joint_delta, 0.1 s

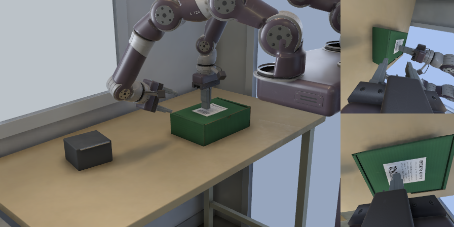R joints -29 62 -3 95 0 25 31, 452 25 885, 1 0 -100, -4 -100 0, 0. L joints 27 59 30 61 -127 -81 115, 462 199 943, -3 -90 -43, -2 -43 90, 50. Torso joints 788. Base. Camera -543 1196 1426, 67 -66 -35, -71 -70 -3

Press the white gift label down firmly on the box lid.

R492523501477503500505500 L499500500500501501501500 B500500500
